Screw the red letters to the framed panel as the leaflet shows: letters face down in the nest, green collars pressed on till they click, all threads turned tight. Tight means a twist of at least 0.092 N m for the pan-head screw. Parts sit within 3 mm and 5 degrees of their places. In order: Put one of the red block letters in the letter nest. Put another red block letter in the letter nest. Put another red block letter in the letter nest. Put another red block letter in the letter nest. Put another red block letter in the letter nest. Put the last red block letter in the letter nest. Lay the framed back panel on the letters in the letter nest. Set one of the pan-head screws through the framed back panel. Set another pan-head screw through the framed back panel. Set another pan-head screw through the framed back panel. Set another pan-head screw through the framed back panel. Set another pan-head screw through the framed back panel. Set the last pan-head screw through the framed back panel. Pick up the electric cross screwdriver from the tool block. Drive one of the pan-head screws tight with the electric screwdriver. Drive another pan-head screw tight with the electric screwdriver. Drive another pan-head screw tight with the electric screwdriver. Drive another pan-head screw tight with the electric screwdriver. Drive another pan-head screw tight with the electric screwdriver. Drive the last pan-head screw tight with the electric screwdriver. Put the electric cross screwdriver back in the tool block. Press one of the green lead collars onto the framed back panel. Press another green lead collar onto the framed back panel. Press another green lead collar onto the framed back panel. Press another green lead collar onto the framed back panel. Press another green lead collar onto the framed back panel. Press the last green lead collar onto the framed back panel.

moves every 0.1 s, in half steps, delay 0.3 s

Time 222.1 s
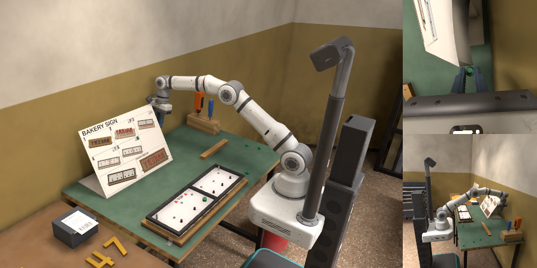C527 R453705664490599487420500561016e539640625

R513424477500486502500
R525438455503476503500
R535460437503464505500
R543488420503456505500
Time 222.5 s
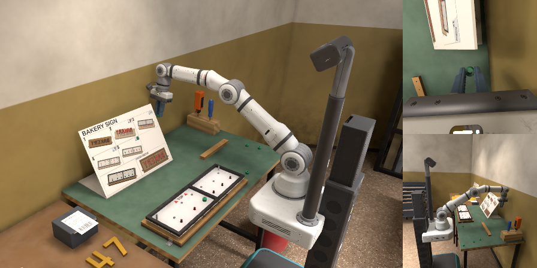C527 R453689663489599487419499558016e540637623

R546510414505452505500
R546528412505450505500
R547532409506448507500
R542528404506446507500
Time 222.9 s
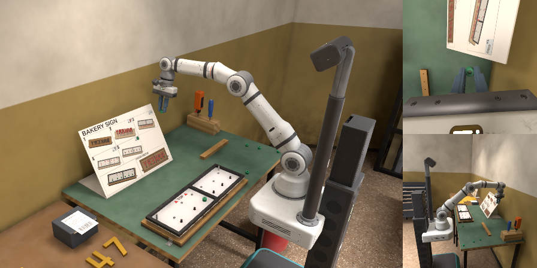C527 R460683650489598486407495536016e550621613

R533522394506446507500
R524518380503458505500
R519518368501476504500
R522522364500502500500
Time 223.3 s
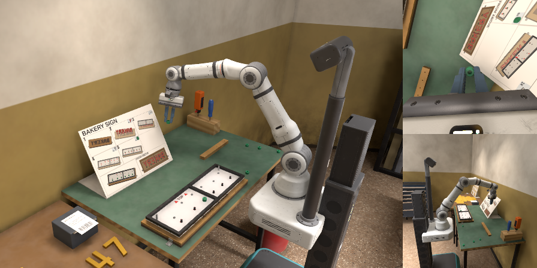C527 R469689631490599487401489499016e560611602

R524528363497520497500
R526530363495530495500
R526532363495532495500
R526532363495532495500
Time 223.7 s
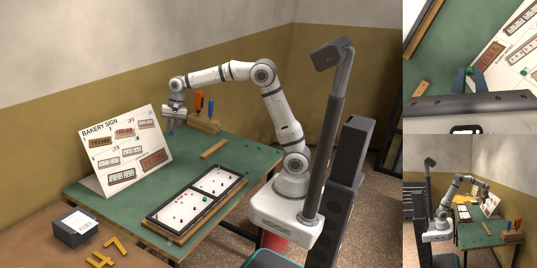C527 R475694602489599487401488491016e567605591

R526532363495532495500
R526532363495532495500
R526532363497532495500
R526532363495532497500
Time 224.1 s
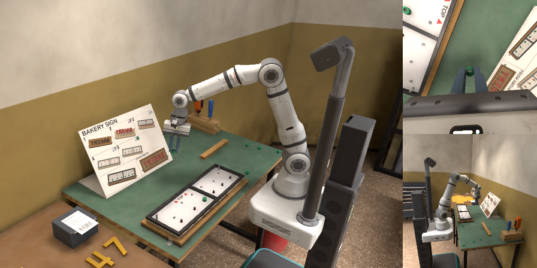C527 R480701574490599487401492513016e571603581

R524534363495532497500
R524532363495532495500
R524532363495532495500
R526532363495532495500
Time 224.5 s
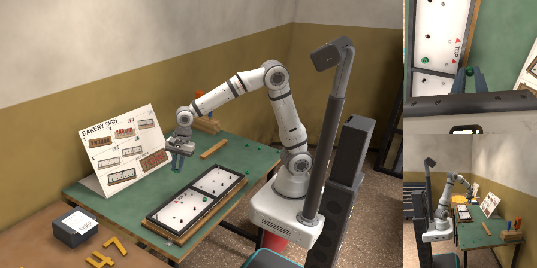C527 R486707546489599487407495535016e571603572

R526534371495530497500
R518544399495522497500
R509552432497516497500
R503554469
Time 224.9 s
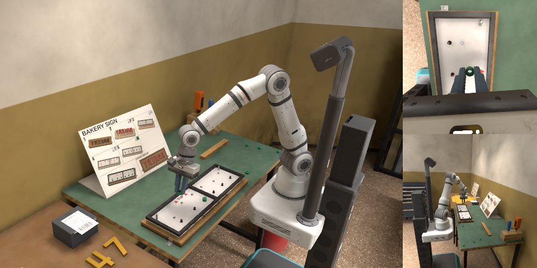C527 R491714519490599487416498555016e569606561

R501546487
R500526500
hold
hold
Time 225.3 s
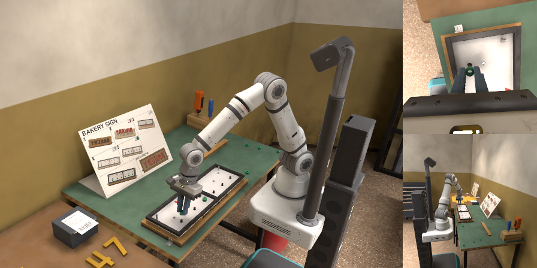C527 R493723510490599487420500561016e564610555

hold
R500500500
hold
R500504500
R498510502
R498516502
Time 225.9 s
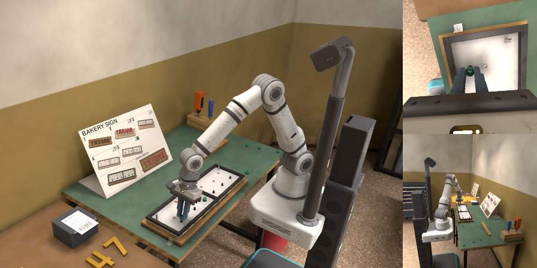C527 R493725510490599487420500561016e563611555

R500518500
R502518500
R500520500
R500520500
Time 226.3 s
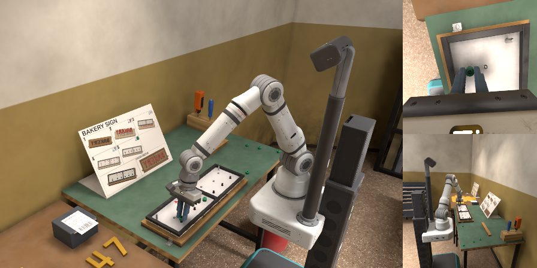C527 R493728511490599487420500561016e562612554

R500526500500500500500
hold
R500524500
hold
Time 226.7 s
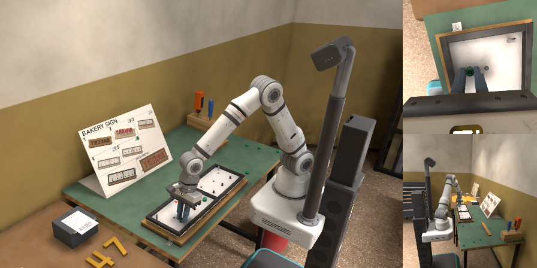C527 R493730511489598486420500560016e561612554

hold
R500512500
R500502500502500498510
hold
R500500500
hold
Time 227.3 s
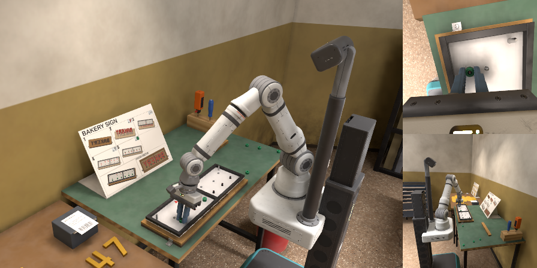C527 R493730511489598486420500560016e561612554

hold
hold
R500476500
R502454500502500500500
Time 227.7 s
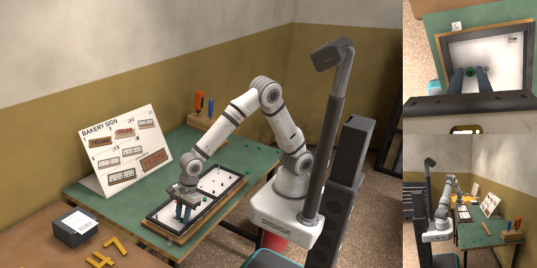C527 R493730511490599487420500560026e561612554

R503442503511500493500
R505454505519500485500
R501472504519500485500
R503486503516500488500
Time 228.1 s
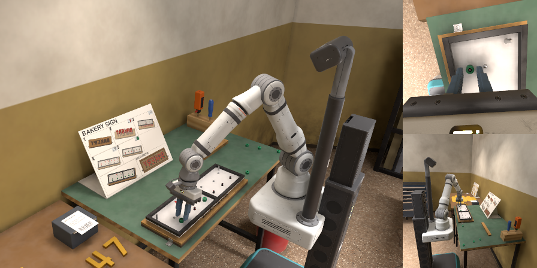C527 R493723511491599489420500560026e564610555

hold
hold
hold
hold
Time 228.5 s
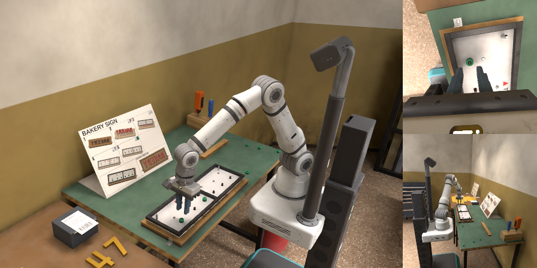C527 R493719512499600500420500560026e562612553

B497500502
B489500506
B477500514
B466499524
B456499534
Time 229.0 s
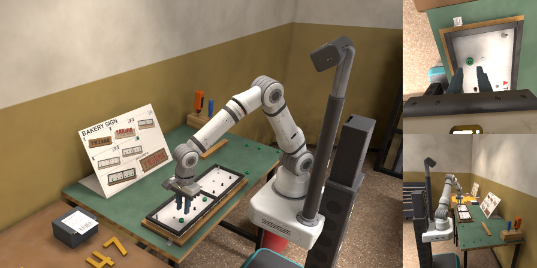C527 R494719511500600500420500560026e564612552

B450498539
B447498544
R502500498 B449498545
B453498543
